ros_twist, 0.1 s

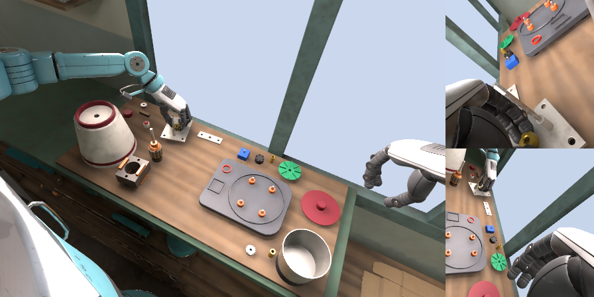R 525 -320 295, 0 0 -100, 55 84 0, 23, tips 15 28 124, 24 65 125, 6 66 125. L 567 231 47, 2 -3 -100, -44 90 -4, 13, tips 16 -33 123, 24 -61 125, 6 -60 124. Base. Camera 165 -236 657, 53 37 -76, 63 -78 7

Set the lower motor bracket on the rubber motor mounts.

right_twist: {linear: {x: 0.000, y: 0.000, z: 0.000}, angular: {x: 0.00, y: 0.00, z: 0.00}}
right_gripper: {position: 0.023}
right_thumb: {thumb_x: 0.000, thumb_y: 0.000, thumb_z: 0.000}
right_index: {index_x: 0.000, index_y: 0.000, index_z: 0.000}
right_middle: {middle_x: 0.000, middle_y: 0.000, middle_z: 0.000}
left_twist: {linear: {x: -0.027, y: -0.226, z: 0.056}, angular: {x: 0.00, y: -0.01, z: -0.13}}
left_gripper: {position: 0.000}
left_thumb: {thumb_x: -0.011, thumb_y: 0.022, thumb_z: 0.011}
left_index: {index_x: 0.002, index_y: -0.018, index_z: 0.000}
left_middle: {middle_x: 0.001, middle_y: -0.009, middle_z: 0.001}
cmd_vel: {linear: {x: 0.000, y: 0.000}, angular: {z: 0.00}}
